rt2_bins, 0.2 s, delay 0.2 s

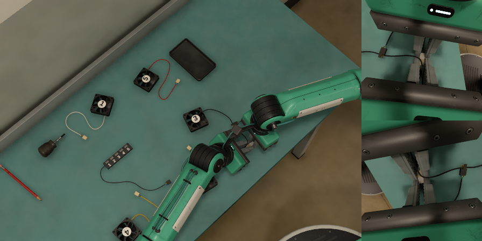R 526 86 13, -1 9 -100, 99 13 0, 9. L 522 114 16, 10 -70 -70, -99 -13 -1, 9. Base. Camera 143 454 1489, 34 -13 -93, -44 -90 -4

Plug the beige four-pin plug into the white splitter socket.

0 128 128 128 128 128 128 255 128 128 128 128 128 128 199 128 128 128
